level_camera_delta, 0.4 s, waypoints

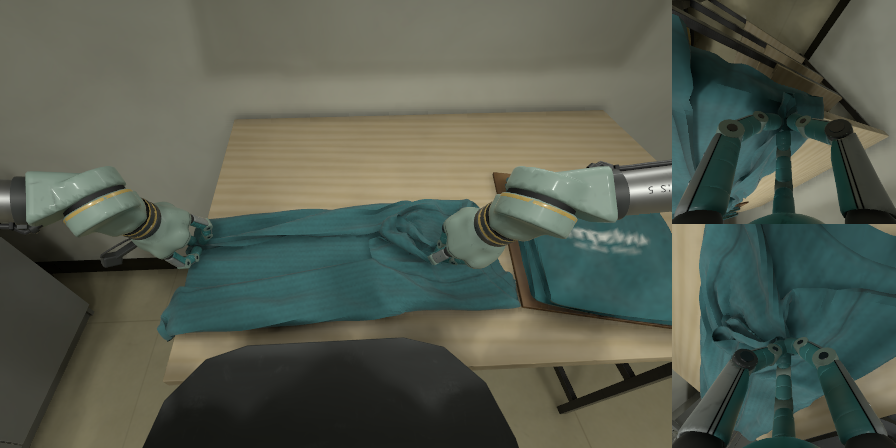R 192 488 335, -18 93 33, 2 34 -94, 0, tips 0 -3 147, 7 3 148, -6 3 148. L -271 508 373, 12 91 39, -89 -7 44, 8, tips 0 13 145, 11 -6 144, -10 -6 144. Base. Head -3 50. Camera 537, 0 77 64, 100 0 0

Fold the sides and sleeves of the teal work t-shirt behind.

R500500500500500500557t500533473i460477458m542476455 L500500500500500500528t500514501i512493503m488493502 B500500500 E501500
